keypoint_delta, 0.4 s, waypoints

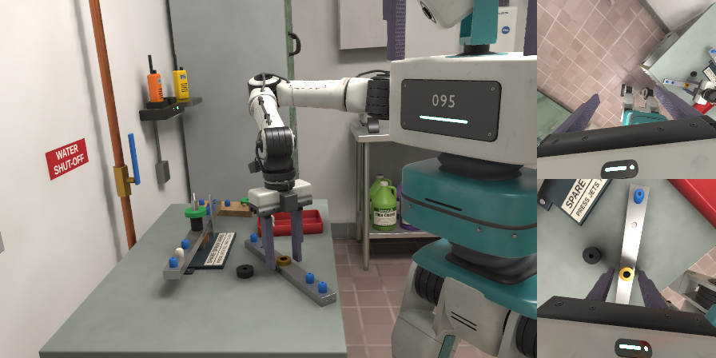R 7 430 876, 0 100 0, 88 0 48, 56. L 196 4 477, 0 100 1, -73 -1 69, 128. Base. Camera 459, -2 27 96, 100 6 0

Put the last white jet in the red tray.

R447444493516500521484500484 L500500500 B500500500
